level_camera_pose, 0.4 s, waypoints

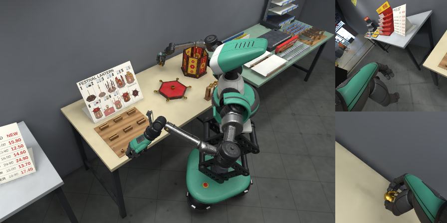R -22 1262 1890, 0 100 -1, -68 0 73, 23, tips 15 27 124, 23 65 125, 6 66 125, -10 40 59, -21 40 53. L -117 1039 775, 0 100 0, 94 0 34, 45, tips 15 -17 125, 24 -77 126, 7 -77 125, -10 -40 66, -21 -39 59. Base. Camera 1323, 2 69 72, 100 -3 0
R494816723500600499432500573023t500500500i500500500m500500500r500500500l500500500 L471760444500600500594500534045t500500500i500500500m500500500r500500500l500500500 B500500500

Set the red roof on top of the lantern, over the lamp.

R490801707500600498413501550007t501521494i499490498m500488496r500501498l500501499 L470772464500600500594500533046
